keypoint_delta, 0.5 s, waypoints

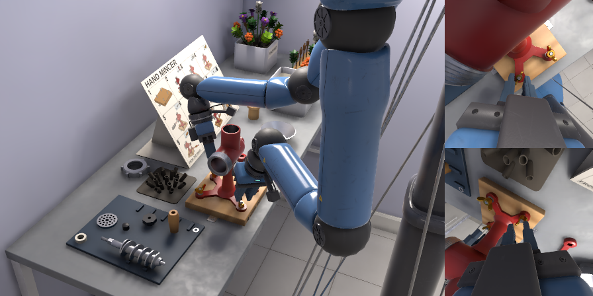R -13 825 1164, 27 89 -38, -10 42 90, 20. L 68 826 1020, -22 93 31, 95 13 29, 20. Base. Camera 901, 1 55 83, 100 -1 0

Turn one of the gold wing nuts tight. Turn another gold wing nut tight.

R500501500530500525468498475 L500500501471486524528516472 B500499500
